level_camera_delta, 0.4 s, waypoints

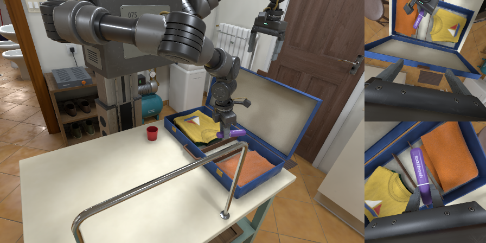R 210 495 696, 20 98 6, 26 0 -97, 25. L 330 202 846, 0 100 0, -56 0 83, 106. Base. Camera 624, 4 54 84, 100 -7 0

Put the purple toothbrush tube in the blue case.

R527547535500462499496 L500500500 B500500500
